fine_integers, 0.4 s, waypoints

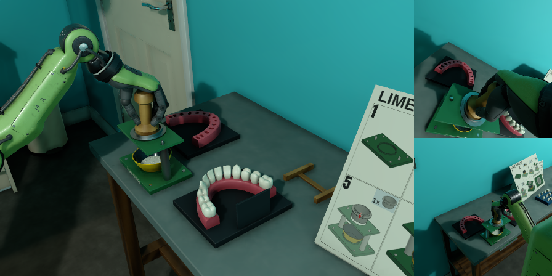R 550 -202 141, 1 -1 -100, 99 -15 1, 20, tips 15 28 124, 22 63 126, 5 63 125, -13 57 122. Base. Camera 296 -1039 589, 37 78 -51, 88 -47 -7
55001,-20190,14059,23695,20372,-39,1980,1536,2816,12391,2191,6327,12597,452,6263,12464,-1254,5734,12197,0,0,0

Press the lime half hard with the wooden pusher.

58660,-21087,18721,23529,20429,85,528,1814,5591,11385,2026,4645,12023,432,5328,12142,-1252,5713,12191,10,0,2
